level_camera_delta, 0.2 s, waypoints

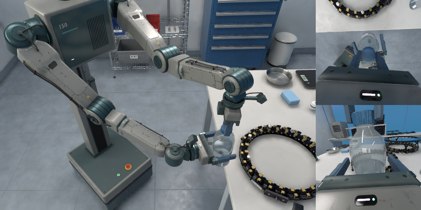R 242 764 581, 97 1 23, 23 -1 -97, 110. L 228 662 577, 0 100 0, -14 0 -99, 40. Camera 933, -2 68 73, 100 3 0

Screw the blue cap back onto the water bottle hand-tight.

R478499497501497499500 L502498505499500499461
